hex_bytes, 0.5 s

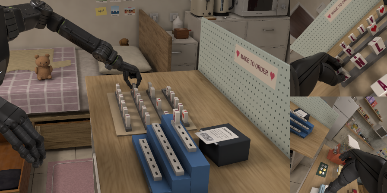R -217 323 532, 0 100 0, 99 0 -10, 81, tips 13 -10 103, 18 89 104, 3 90 105, -11 90 102, -24 88 86. L -44 576 1516, 18 98 4, -97 19 -18, 10, tips 13 -28 104, 20 -50 105, 6 -50 105, -8 -34 53, -18 -33 48. Base. Camera 627, 0 38 92, 100 -1 0

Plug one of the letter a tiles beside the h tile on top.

8048027FF80080080000080080080080080080080080080080080080080080080090276B533800800800FFF8008008008008008008008008008028017E17FA8027E7800800800
